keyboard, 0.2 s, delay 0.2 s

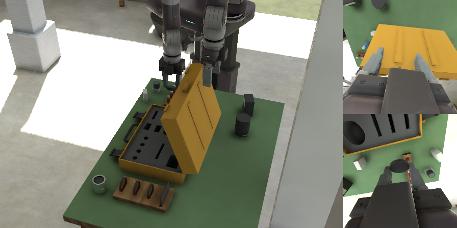R 1 1040 1438, 0 100 1, -93 -1 36, 44. L 136 853 1229, 1 100 0, -40 0 -92, 76. Base. Camera 1177, 0 64 77, 100 0 0

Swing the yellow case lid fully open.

R> x7 L> a32 s11 q2
